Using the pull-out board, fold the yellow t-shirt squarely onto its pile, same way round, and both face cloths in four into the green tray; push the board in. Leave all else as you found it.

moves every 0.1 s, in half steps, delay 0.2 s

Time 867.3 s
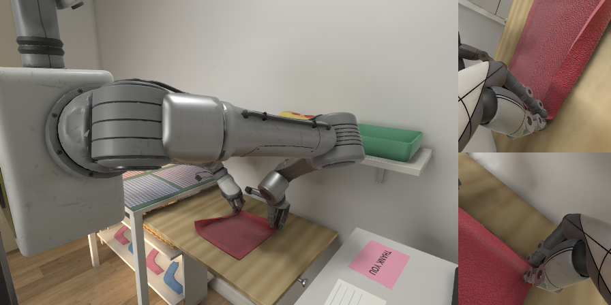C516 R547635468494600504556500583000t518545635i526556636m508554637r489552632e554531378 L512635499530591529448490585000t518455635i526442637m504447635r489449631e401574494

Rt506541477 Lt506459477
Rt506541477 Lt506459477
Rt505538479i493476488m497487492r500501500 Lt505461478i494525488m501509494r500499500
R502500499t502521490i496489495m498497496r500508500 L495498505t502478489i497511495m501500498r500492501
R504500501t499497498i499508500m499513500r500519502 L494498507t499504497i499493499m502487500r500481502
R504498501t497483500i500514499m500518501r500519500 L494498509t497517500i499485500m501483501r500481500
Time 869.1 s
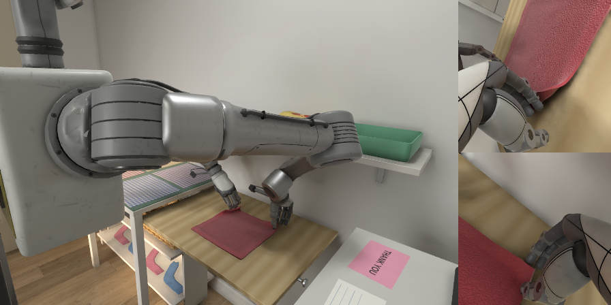C516 R551634470495600504556500583028t515528634i525573636m507573635r489573632e553530379 L505635507529591530447490584028t515472634i525427635m506427635r488426632e395572496

R502476492 L483478504492484500500
R501474490 L483474502490480499500
R503466490 L482470497488478499500
R504458491 L481470493488476499500
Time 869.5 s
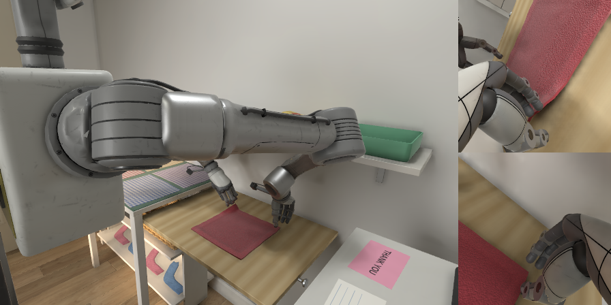C516 R551632469494600504556500583028t515529634i525573636m507572635r489573632e554528378 L501632510527592529441493580028t515472634i525427635m506427635r488426632e391571497

R495494495500500500500 L497494495500500500500
L503506495
R499496498
hold
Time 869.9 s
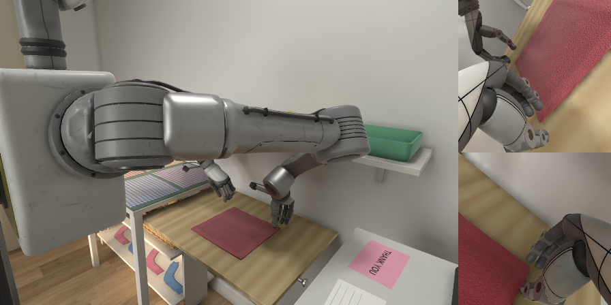C516 R550631467494600502555502583028t515529634i525573636m507572635r489573632e555527377 L498628510524594526432497574028t515472634i525427635m506427635r488426632e386571498

hold
hold
Re502518492
Re506538479
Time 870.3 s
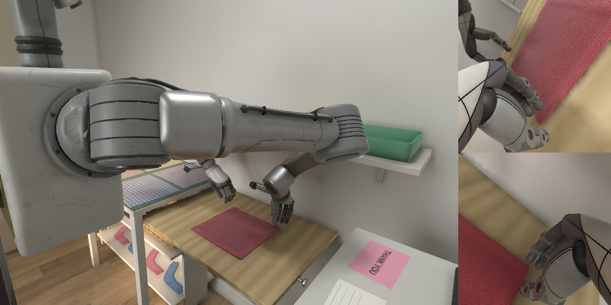C516 R550631467494600502555502583028t515529634i525573636m507572635r489573632e555527377 L499629510525593526435496576028t515472634i525427635m506427635r488426632e388571498

Re506552470
R497498497e504552470
Re500558469
R499500498
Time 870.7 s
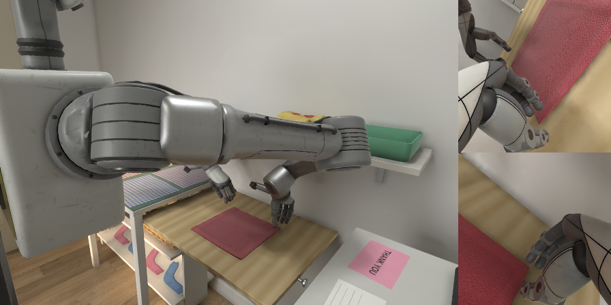C516 R550631467493600502555502583028t515529634i525573636m507572635r489573632e556533373 L499629510525593526435496576028t515472634i525427635m506427635r488426632e388571498

Re498520493
hold
R499498498
hold
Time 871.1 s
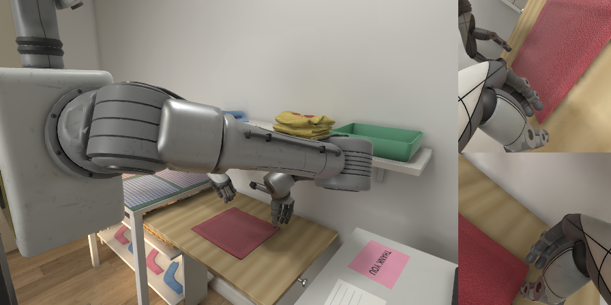C516 R550631467493600502555502583028t515529634i525573636m507572635r489573632e556540369 L499629510525593526435496576028t515472634i525427635m506427635r488426632e388571498

hold
L502498499498492501500
R498500501501502498500 L505498497491480502500
R498500501501504496500 L507500496487472503500
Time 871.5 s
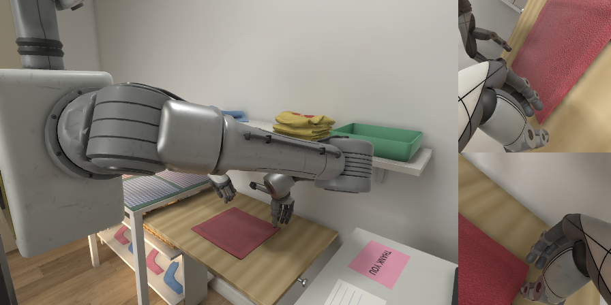C516 R550631467493600502555502583028t515529634i525573636m507572635r489573632e556540368 L499629510525593526434496575028t515472634i525427635m506427635r488426632e388571498

R498500501i500499500 L507500498486470505500r500501500
R498500501499504498500 L507502496486468507500
R498502501 L509500496486468505500
R495500503499502498500 L509500498486470505500
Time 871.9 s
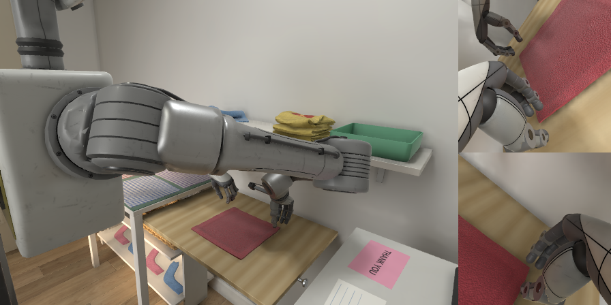C516 R550632468495600503557501582028t515529634i525572636m507572635r489573632e556541369 L501629510517596522421500561028t515472634i525427635m506427635r488427632e389573497

R498500501499502496500 L507500498486470505500
R497500503499504496500 L507500498486468505500
R498502501r500499500 L507500498488468505500t500499500
R498500501499504498500t500501500m500499500 L507500498488470505500t500497500
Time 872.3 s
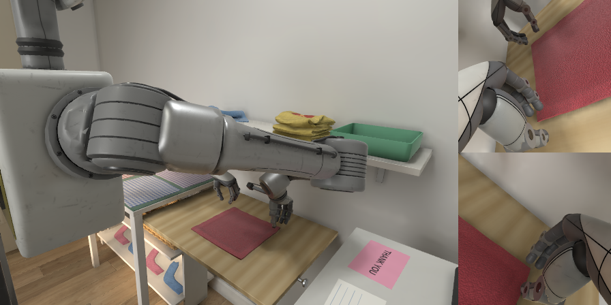C516 R550632469497600502559500581028t515529634i525572636m507572635r489573632e555541371 L502630509509599514409502542028t515472634i525427635m506427635r488427632e391576495

R498500501499504498500 L507502496486470505500t500499500i500501500m500501500
R498500501 L509502498486470505500
R498502501501502498500 L507502498489470503500
R498502501501504498500 L507502498493468502500
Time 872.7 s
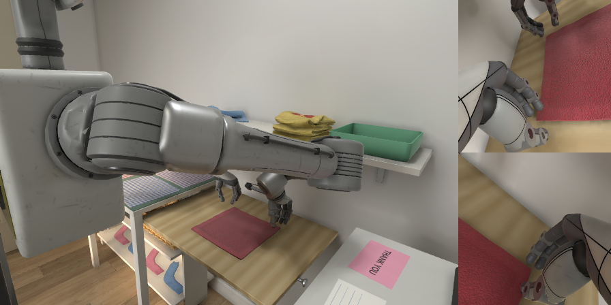C516 R550633469499600501561500579027t515529634i525572636m507572635r489572632e554542373 L504631508503600506402502520026t515470634i525428635m506428635r488427632e393579492

R498500501 L507502498496468501500
R498500501499502498500 L509500496498468501500
L507502496500470500500
R498500501500502500500 L507502496500470500500
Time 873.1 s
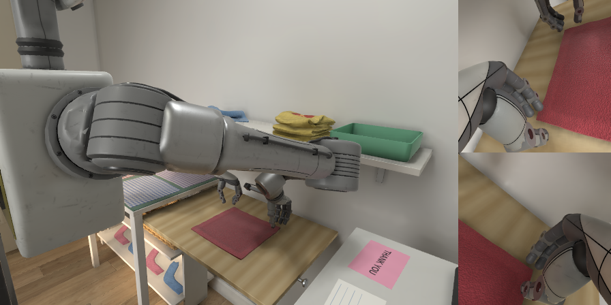C516 R550633470500600501562500578026t515529634i525572636m507572635r489572632e554542374 L505631508500600500400501498026t515470634i525428635m506428635r488427632e394583489

R499500502500504500500 L507502496500470500500
L507502496500468500500
R498500501500502500500 L507504496502468499500
R498500501500502500500 L507502496502468499500
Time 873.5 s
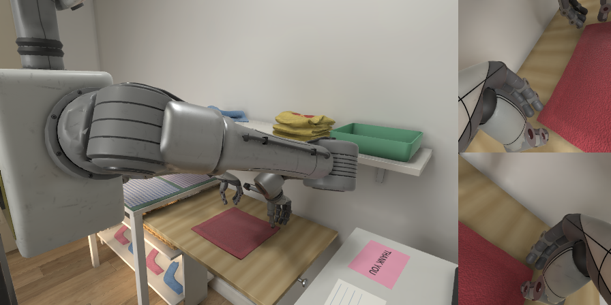C516 R550634471500600500564500577026t515529634i525572636m507572635r489572632e553543375 L507632508500600500403500476026t515470634i525428635m506428635r488427632e396588484

R498500501 L507502496502470501500
R498500501500502500500 L507502496500470500500
R498500501502504501500 L507502496500470500500
R498500499 L507502498502468501500
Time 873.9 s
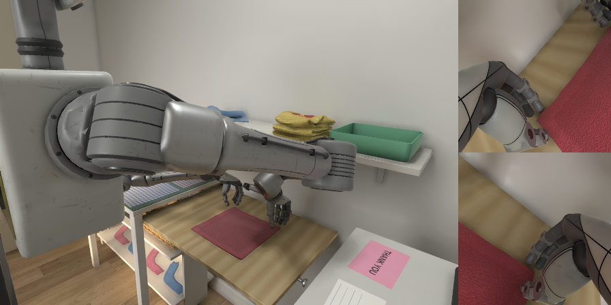C516 R549634471500600500565500576026t515529634i525572636m507572635r489572632e552543376 L509633507500600500411500454026t515470634i525428635m506428635r488427632e400593478

R498500499500502500500 L507502498502468501500
R499502502500502500500 L507504496500470500500
R499502502 L507506496500474500500
R498506501500502500500 L505508497502480501500
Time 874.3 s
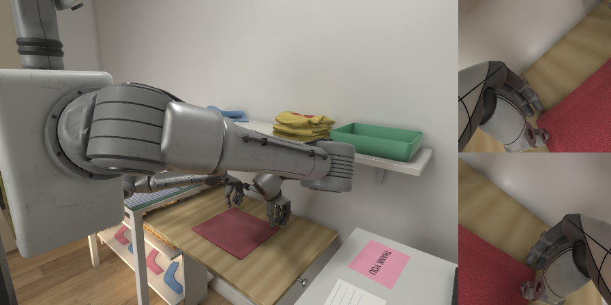C516 R549635472500600500566500575026t515529634i525572636m507572635r489572632e552544376 L510634507500600500424500435026t515470634i525428635m506428635r488427632e404596472

R498508499 L502510499502488501500
R498510499 L499514498500494500500
R498512499 L499516498500498500500
R496510499 L499510498
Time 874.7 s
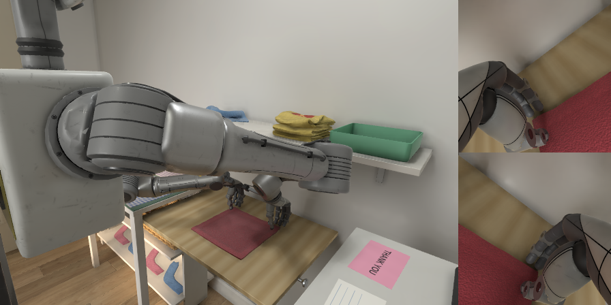C516 R549637472500600500567500574026t515529634i525572636m507572635r489572632e551545377 L511636507500600500432500426026t515470634i525428635m506428635r488427632e408598467

L498504499
R499500498
hold
hold
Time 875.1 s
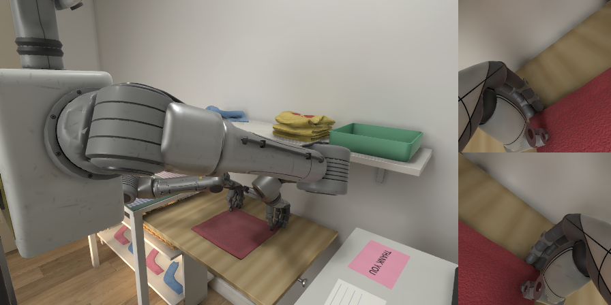C516 R549638472500600500567500574026t515530634i525572636m507572635r489572632e551546378 L511638507500600500433500426026t515470634i525428635m506428635r488427632e409598466

R499502498 L500502500
R499506498i500499500r500499500 L500506500i500499500r500501500
Rt500503500i500495500m500496500r500496500 L498506499t501496500i500503500m500504500r500505500
R498506499t501504500i500494500m500495500r500494500 L498506499t501495500i500504500m500505500r500506500
R500506500i500494500m500495500r500494500 Lt501495500i500504500m500505500r500506500
Rt501504500i500494500m500495500r500494500 Lt501494500i500504500m500505500r500506500
Rt501504500i500494500m500495500r500494500 Lt501494500i500504500m500505500r500506500
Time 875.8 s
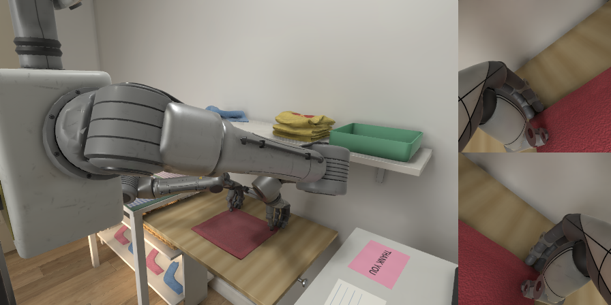C516 R549638472500600500567500574021t515531634i525568636m507568635r489568632e550546378 L511638507500600500433500426022t515470635i525431635m506431635r488432632e409598466

Rt500499500i500493500m500495500r500494500 Lt500499499i500504500m500505500r500506500
Rt500499500i500493500m500495500r500494500 Li500505500m500505500r500506500
Ri500493499m500495500r500494500 Li500505500m500505500r500506500
Ri500493498m500495500r500494500 Li500505500m500505500r500506499
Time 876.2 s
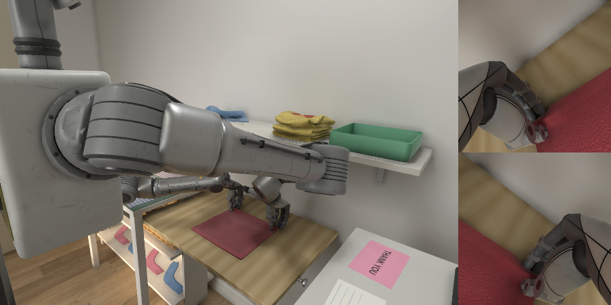C516 R549638472499600500567500574013t515532634i525560636m507562635r489561632e550546378 L511638507500600500433500426014t516467635i525435635m506438635r488439632e409598467

Rt500501500m500495500r500495499 Li500505500m500505500r500506499
Rm500494500 Li500505500m500505500
Rt500504500i499501501m500499500 Li500505500m500505500
Rt502520495i497493497m499496497r500499500 Li500505499
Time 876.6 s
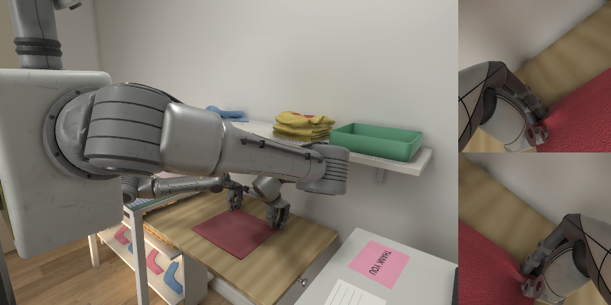C516 R549638472499600500567500574007t515531634i525552635m507556636r489553632e550546378 L512638507500600500433500426009t515468634i525442636m506444636r488447631e409598466

Rt504534487i495484493m499492495 Lt501490498i499505498m500503498
Rt505540481i495479489m499489494 Lt503475492i497512494m500506496
R501506498t505538481i494479489 Lt505462484i495517491m499510494
Rt505538481i493479488m500489494 Lt505462482i494519490m499512493
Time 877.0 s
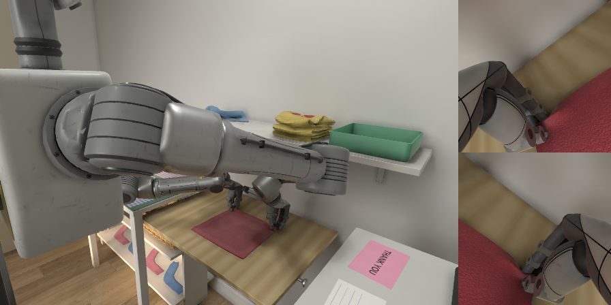C516 R549638472499600500567500574000t516537634i525552635m506552634r489551631e550546378 L512638507500600500433500426003t516467634i525448635m506448635r488449631e409598466

Rt505538481 Lt505463482
Rt505538481i493478488m501490495 Lt505463482i494520490m500512494
Rt505537481 Lt505463482i493521490
Rt505537481 Lt505463482
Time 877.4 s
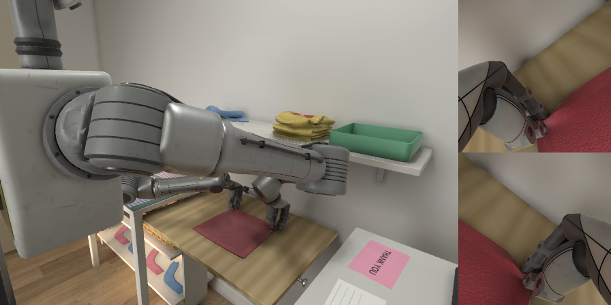C516 R549638472499600500567500574000t517538633i525552635m504549633r489551631e550546378 L512638507500600500433500426000t517462633i525448635m504449635r488449631e409598466

Rt505537481 Lt505462481i493522488
Rt505537481 Lt505461481e501490496
R497494495503500495500t505538481 L493494494503500497500t505461481
R491480487508500492500t505537481 L488480489508500494500t505461481
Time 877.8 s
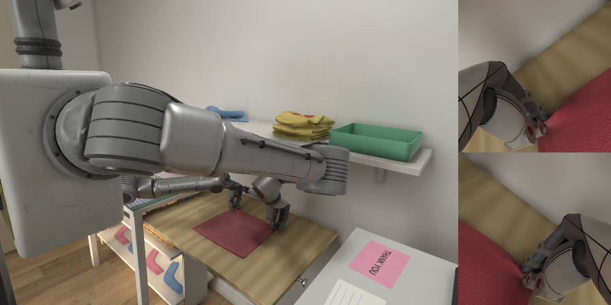C516 R549638472499600500567500574000t517539633i525552635m505550634r489551631e550546378 L512638507500600500433501426000t517462633i525449635m508449636r488449631e409598466

R486466482511500488500t505537481 L484466483511500490500t505461481
R484454481511500488500t505537481m500489494 L484454481513500489500t505461481
R482454481511500488500t505537481 L483456479511500488500t505461481
R478458480509500490500t505537481 L481460478509500490500t505461480
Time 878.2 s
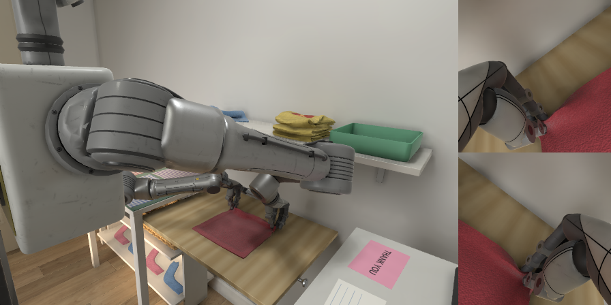C516 R548635471504600505567494574000t517539633i526552635m506550634r489551631e552544375 L510635505504600505433506426000t517461633i525448635m508449636r488449631e405599465

R475462475506500493500t505537481 L475462475506500493500t505461480
R471464470t505537481 L471462470t505461480
R468464463t505537481 L468462465t505461480
R465464460t505537481 L464464462499500502500t505461480e482504497
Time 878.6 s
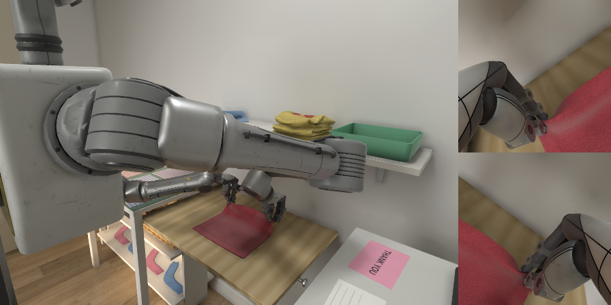C516 R544626467511599512566484573000t517539633i526552635m505550634r489551631e555541371 L506626501511599511434516427000t517461634i526448635m508448636r488449631e399602462

R463466459497500503500t505537481 L463468459497500503500t505461480e482504497
R461472459495500505500t505537481 L463472459t505461480e485504494
R463484459495500505500t505537481 L463482459495500505500t505461480
R464494462492500506500t505537481 L464494462494500509500t505461480
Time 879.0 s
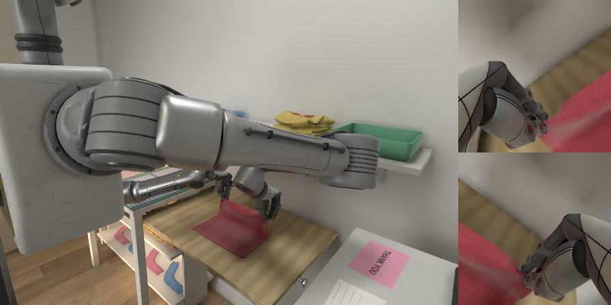C516 R537619459511599512566484573000t517539633i526552635m505550634r489551631e558537366 L499619494511599511434516427000t517461634i526448635m508448636r488449631e394603461

R466504462490500508500t505537481 L466504462491500510500t505461480
R466510464490500508500t505537481 L468512463491500510500t505461480
R466518464492500508500t505537481 L468516463492500508500t505461480
R468522465492500508500t505537481 L468520465492500508500t505461480
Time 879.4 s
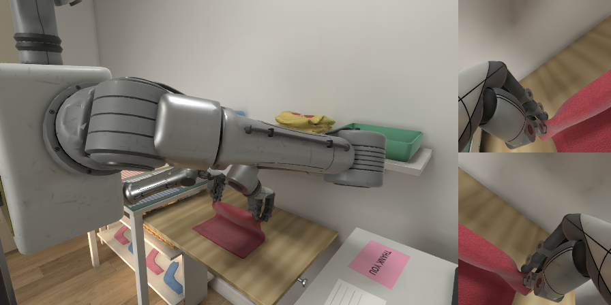C516 R530617451506600507567490574000t517539633i526552635m505550634r489551631e559535364 L492617486507600507433510426000t517461634i526448635m508448636r488449631e391605458

R469526467494500507500t505537481 L469526467492500506500t505461480
R473532470495500505500t505537481 L473534470495500505500t505461480
R474540473t505537481 L474540473t505461480e471510484
R476544473t505537481 L476544473t505461480e467508483
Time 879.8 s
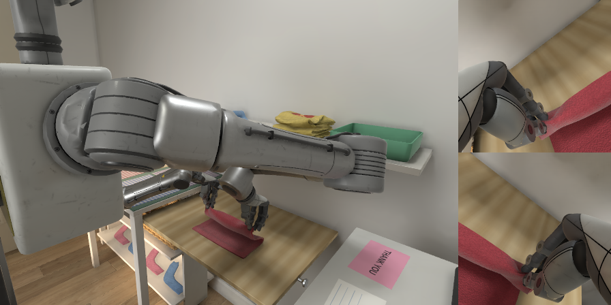C516 R523622444501600502567498574000t517539633i526552635m505550634r489551631e559538363 L485622478501600501433502426000t517461634i526448635m508448636r488449631e387608454

R482534481t505537481 L482534481t505461480
R490516491t505537481 Lt505461480
Rt505537481 L497504497t505461480
Rt505537481 Lt505461480
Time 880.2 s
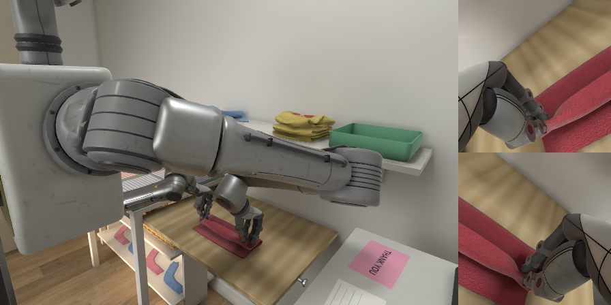C516 R519630439500600500567500574000t517539633i526552635m505550634r489551631e557544362 L481630473500600501433501426000t517461634i526448635m508448636r488449631e381609450

Rt505537481 Lt505461480
Rt505537481 Lt505461480
R502494501t505537481 L501494502t505461480
R510486511t505537481 L510484511t505461480
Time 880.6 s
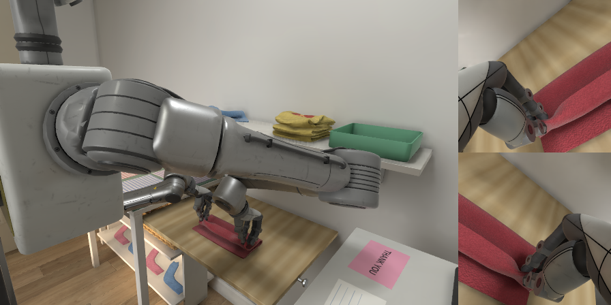C516 R518631439500600500567500574000t517539633i526552635m505550634r489551631e557545362 L481631473500600500433501426000t517461634i526448635m508448636r488449631e380610449

R519476522t505537481 L519476522t505461480
R524470527t505537481 L525470525t505461480
R524468527t505537481 L523470524t505461480
R521472524t505537481 L521470522t505461480
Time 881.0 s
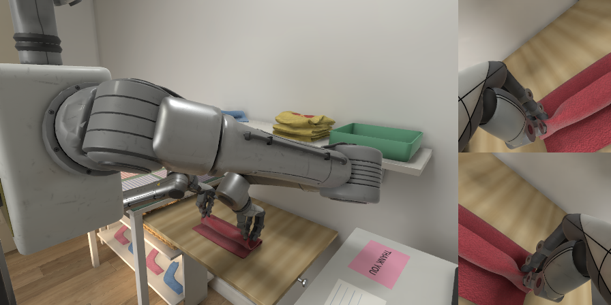C516 R521628442500600500567500574000t517539633i526552635m505550634r489551631e557543362 L484628476500600500433501426000t517461634i526448635m508448636r488449631e383609451

R518476519t505537481 L516476519t505461480
R512484509t505537481 L510484511t505461480
R501492502t505537481 L501494502t505461480
R492504492t505537481 L492504492t505461480
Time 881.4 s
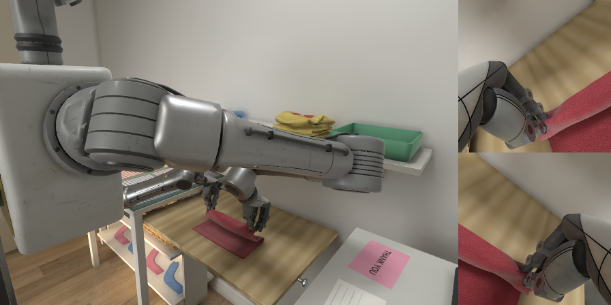C516 R526623446500600500567500574000t517539633i526552635m505550634r489551631e558538364 L488623480500600500433500426000t517461634i526448635m508448636r488449631e389607455

R485514486t505537481 L485512486t505461480
R482520481t505537481 L480520480t505461480
R481524478t505537481 L479524478t505461480
R479526476t505537481 L479526478t505461480
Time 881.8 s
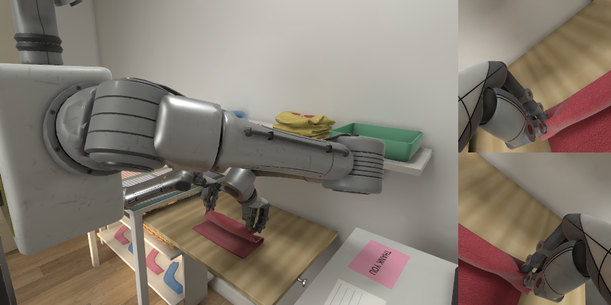C516 R524624445500600500567500574000t517539633i526552635m505550634r489551631e558538363 L486624479500600500433501426000t517461634i526448635m508448636r488449631e388607455

R477526476t505537481 L479528478t505461480
R477526477t505537481 L479526478t505461480
R479526478t505537481 L479526478t505461480
R479526478t505537481 L479526478t505461480e476504488
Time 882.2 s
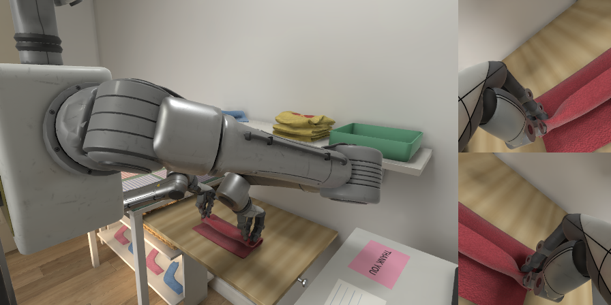C516 R520630440500600500567500574000t517539633i526552635m505550634r489551631e557543362 L482630474500600501433501426000t517461634i526448635m508448636r488449631e383609450

R481524478t505537481 L481524478t505461480
R487514486t505537481 L487514486t505461480
Rt505537481 Lt505461480
Rt505537481 Lt505461480
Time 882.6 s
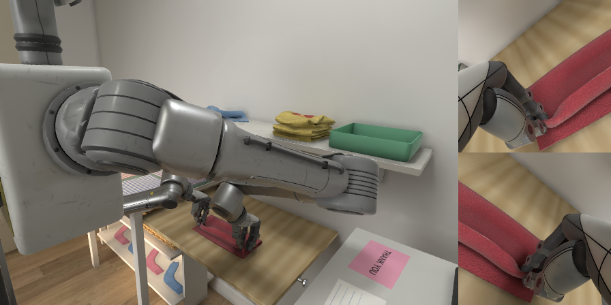C516 R516635436500600500567500574000t517539633i526552635m505550634r489551631e556548361 L478635470500600501433501426000t517461634i526448635m508448636r488449631e377611447

Rt505537481 Lt505461480
R500498500t505537481 L500498500t505461480
R503498503t505537481 L503496505t505461480
R508496508t505537481 L508496510t505461480
R512496511t505537481 L510498511t505461480
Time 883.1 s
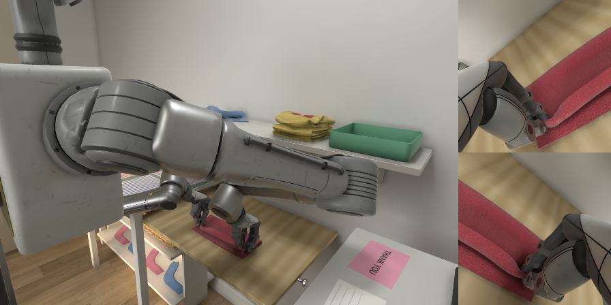C516 R516635436500600500567500574000t517539633i526552635m505550634r489551631e556548361 L478635470500600500433501426000t517461634i526448635m508448636r488449631e376611446

R512496511t505537481 L510498511t505461480
R510498511t505537481 L510498511t505461480
R508498510t505537481 L510496511t505461480
R505498505t505537481 Lt505461480
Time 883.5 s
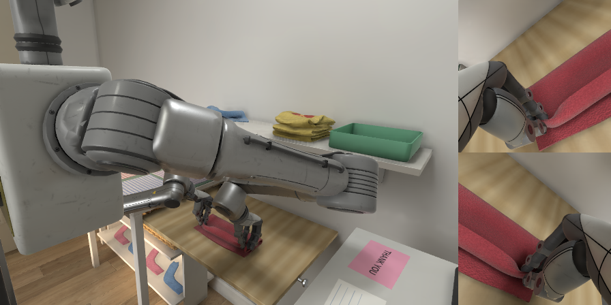C516 R519635438500600500567500574000t517539633i526552635m505550634r489551631e556547362 L480635473500600500433501426000t517461634i526448635m508448636r488449631e378610448

Rt505537481 Lt505461480
Rt505537481 Lt505461480
R498498499t505537481 Lt505461480
Rt505537481 Lt505461480
Rt505537481 Lt505461480
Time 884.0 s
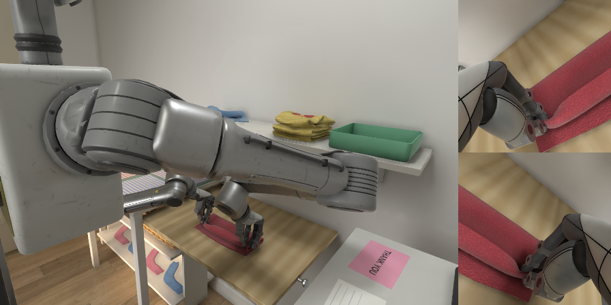C516 R520635439500600500567500574000t517539633i526552635m505550634r489551631e556547362 L481635474500600500433501426000t517461634i526448635m508448636r488449631e380610449

R507486506502500499500t505537481 L506486508t505461480
R521460524505500497500t505537481 L521462522503500497500t505461480
R534440538506500493500t505537481 L532440535506500493500t505461480
R537434543506500493500t505537481 L536434538508500494500t505461480
R535438540506500493500t505537481 L536436538508500494500t505461480e539480539
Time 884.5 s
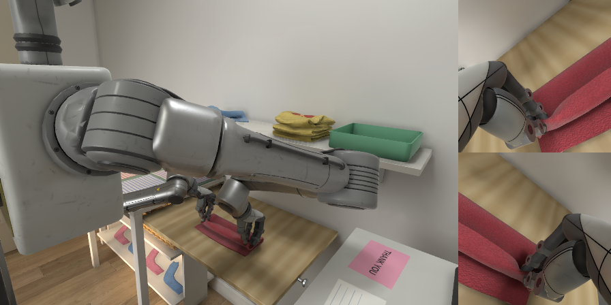C516 R522631442501600502567498574000t517539633i526552635m505550634r489551631e557544362 L483631476501600501433502426000t517461634i526448635m508448636r488449631e382609450

R534442538508500494500t505537481 L534442536508500492500t505461480
R532448535508500492500t505537481 L528448534508500492500t505461480
R525456529506500493500t505537481 L525456529506500493500t505461480
R519466523505500495500t505537481 L519468523505500495500t505461480
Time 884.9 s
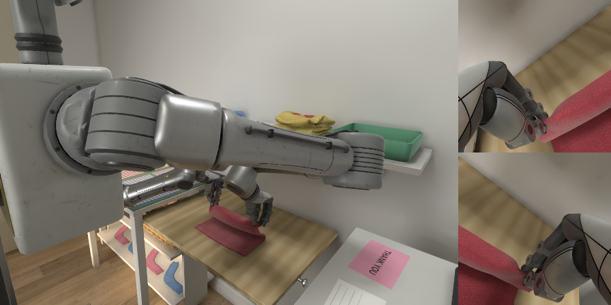C516 R530619451506600506567491574000t517539633i526552635m505550634r489551631e559536364 L491619484506600506433509426000t517461634i526448635m508448636r488449631e390606457

R511482513t505537481 L511482513t505461480
R505494505t505537481 L505492505t505461480
R500498500t505537481 Lt505461480
Rt505537481 Lt505461480
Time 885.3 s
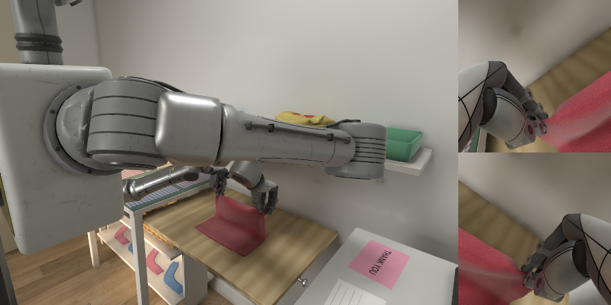C516 R534612456509599510567487573000t517539633i526552635m505550634r489551631e559532365 L496612489509599510434514427000t517461634i526448635m508448636r488449631e394603461

Rt505537481 Lt505461480
Rt505537481 Lt505461480
Rt505537481 Lt505461480
R495506497t505537481 L495506497t505461480
R492518492498500501500t505537481 L490518491498500501500t505461480
R487528486495500503500t505537481 L487528486495500503500t505461480
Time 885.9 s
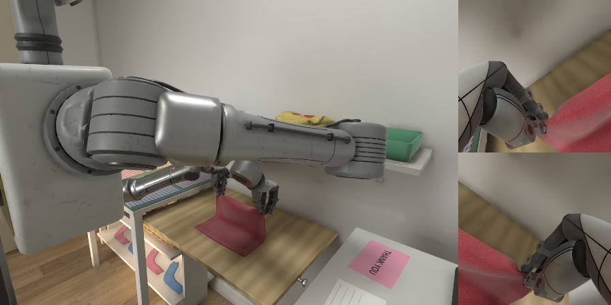C516 R535612456509599510567486573000t517539633i526552635m505550634r489551631e559532365 L496612490509599510434514427000t517461634i526448635m508448636r488449631e395603461

R488532484495500505500t505537481 L488532484495500505500t505461480
R486532484t505537481 L488532484497500505500t505461480
R486532484497500503500t505537481 L486532484497500503500t505461480
R484530483497500503500t505537481 L484530483497500503500t505461480
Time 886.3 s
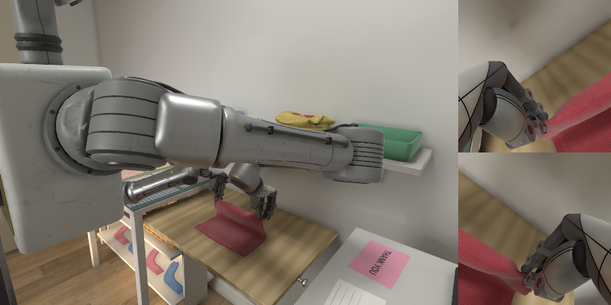C516 R533617454507599507567490573000t517539633i526552635m505550634r489551631e558535365 L494617487507599507433510426000t517461634i526448635m508448636r488449631e392605459

R482530481495500505500t505537481 L482530481495500503500t505461480e485506494
R480528480t505537481 L480530480495500503500t505461480
R481528478497500503500t505537481 L480528480497500503500t505461480
R479526478497500503500t505537481 L479526478497500503500t505461480
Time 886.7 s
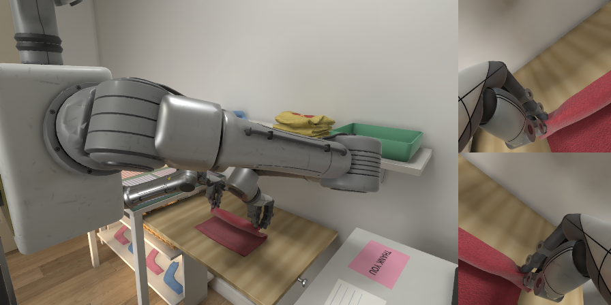C516 R530624450504600505567494574000t517539633i526552635m505550634r489551631e558539365 L491624484505600505433507426000t517461634i526448635m508448636r488449631e389606456

R479526476497500503500t505537481 L479526476497500503500t505461480
R479526476497498503500t505537481 L479526476497500503500t505461480
R479528476495500503500t505537481 L479528478495500505500t505461480
R484522481497500503500t505537481 L484522481t505461480
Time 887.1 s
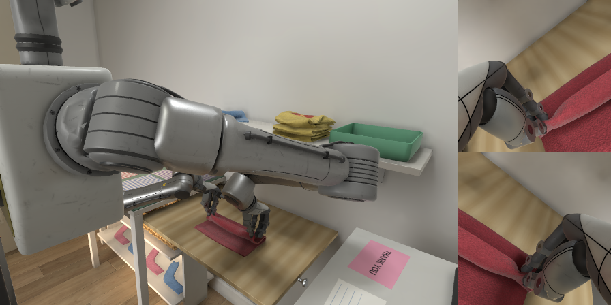C516 R525630446502600503567497574000t517539633i526552635m505550634r489551631e557543364 L487630480502600502433503426000t517461634i526448635m508448636r488449631e385608453

R492510492t505537481 Lt505461480
Rt505537481 Lt505461480
Rt505537481 Lt505461480
Rt505537481 Lt505461480
